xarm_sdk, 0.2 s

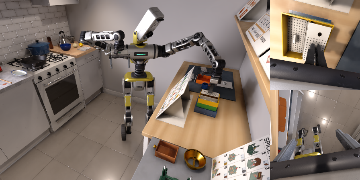R 365 -173 1185, 0 0 -100, 0 -100 0, 110. L 478 473 1025, 0 0 -100, -85 53 0, 5. Base. Camera 1391 -140 1632, -84 6 -53, 7 100 0
right.set_servo_cartesian([364.5, -173.0, 1184.6, -179.9, 0.0, 0.0])
right.set_gripper_position(850)
left.set_servo_cartesian([478.0, 472.5, 1024.7, 180.0, 0.2, -121.8])
left.set_gripper_position(37)
base.move(0.0, 0.0, 0.0)

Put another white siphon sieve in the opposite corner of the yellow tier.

right.set_servo_cartesian([364.4, -172.9, 1184.8, -179.9, 0.0, 0.0])
left.set_servo_cartesian([477.3, 473.2, 1022.1, 180.0, 0.2, -121.8])
left.set_gripper_position(0)
